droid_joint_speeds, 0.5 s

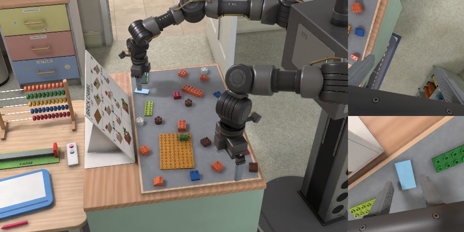R joints 92 35 -127 44 -65 26 -42, 625 -500 855, 0 0 -100, -54 -84 0, 48. L joints 127 26 -127 89 -72 33 148, 571 272 1094, 0 0 -100, 0 100 0, 110. Torso joints 732. Base. Camera 1001 1051 2035, -24 -72 -65, -94 34 -2

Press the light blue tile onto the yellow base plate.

[-0.10, -0.03, 0.00, -0.07, 0.08, 0.00, 0.00, 0.93, 0.00, 0.00, 0.00, 0.01, 0.00, 0.00, 0.00, 0.00, 0.000, 0.000, 0.000, 0.000]
